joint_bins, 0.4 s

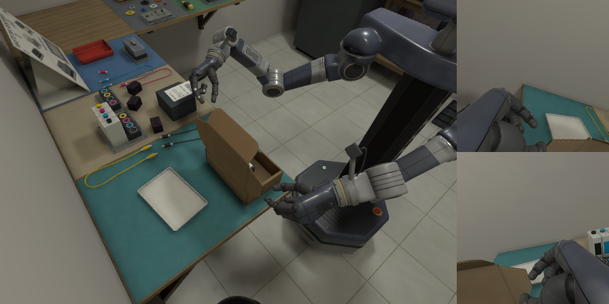R joints 48 67 -18 70 73 -80 23, 621 -359 1018, 32 77 -55, 95 -27 18, 11, tips 15 28 124, 16 65 125, 6 43 74, -10 40 66, -21 39 60. L joints -17 64 15 76 15 -78 45, 682 6 1005, 24 -83 -50, -96 -28 0, 11, tips 15 -28 124, 15 -65 126, 6 -44 74, -10 -40 66, -21 -39 59. Torso joints 397. Base. Camera 965 184 1562, -39 -49 -78, -79 61 1

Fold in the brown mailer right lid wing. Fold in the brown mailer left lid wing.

110 159 129 56 131 127 123 28 128 128 128 128 128 128 128 128 128 128 128 128 128 128 128 128 128 128 128 128 128 128 30 128 128 128 128 128 128 128 128 128 128 128 128 128 128 128 128 128 128 128
